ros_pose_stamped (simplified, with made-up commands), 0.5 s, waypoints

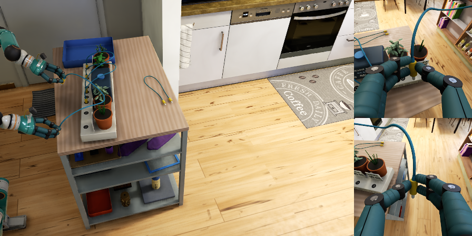R 583 -167 314, 80 20 -56, 25 -97 2, 5, tips 0 -11 144, 12 11 146, -12 12 147. L 581 167 315, 80 -21 -56, -25 -97 -1, 5, tips 0 11 144, 12 -11 146, -12 -11 146. Base. Camera 892 -1160 1293, 14 70 -70, 99 -17 2
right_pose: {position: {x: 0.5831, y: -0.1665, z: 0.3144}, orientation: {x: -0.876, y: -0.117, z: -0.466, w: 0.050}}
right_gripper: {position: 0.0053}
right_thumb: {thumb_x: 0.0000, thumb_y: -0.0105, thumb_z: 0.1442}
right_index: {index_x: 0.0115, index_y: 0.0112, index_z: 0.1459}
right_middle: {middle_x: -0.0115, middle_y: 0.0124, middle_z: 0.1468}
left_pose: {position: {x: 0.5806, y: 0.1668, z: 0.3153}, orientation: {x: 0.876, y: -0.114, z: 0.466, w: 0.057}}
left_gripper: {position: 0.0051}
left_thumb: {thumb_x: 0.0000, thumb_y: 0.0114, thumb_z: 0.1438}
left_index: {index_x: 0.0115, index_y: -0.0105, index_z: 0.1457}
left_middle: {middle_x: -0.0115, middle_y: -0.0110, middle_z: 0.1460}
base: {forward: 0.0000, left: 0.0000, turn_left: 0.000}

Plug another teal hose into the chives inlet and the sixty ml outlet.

right_pose: {position: {x: 0.5995, y: -0.1223, z: 0.2936}, orientation: {x: -0.876, y: -0.118, z: -0.465, w: 0.055}}
right_gripper: {position: 0.0000}
right_thumb: {thumb_x: 0.0000, thumb_y: 0.0192, thumb_z: 0.1255}
right_index: {index_x: 0.0115, index_y: -0.0126, index_z: 0.1340}
right_middle: {middle_x: -0.0115, middle_y: -0.0147, middle_z: 0.1327}
left_pose: {position: {x: 0.5980, y: 0.2011, z: 0.2912}, orientation: {x: 0.875, y: -0.114, z: 0.466, w: 0.057}}
left_gripper: {position: 0.0000}
left_thumb: {thumb_x: 0.0000, thumb_y: -0.0166, thumb_z: 0.1267}
left_index: {index_x: 0.0115, index_y: 0.0117, index_z: 0.1342}
left_middle: {middle_x: -0.0115, middle_y: 0.0137, middle_z: 0.1331}
base: {forward: 0.0002, left: -0.0003, turn_left: 0.000}
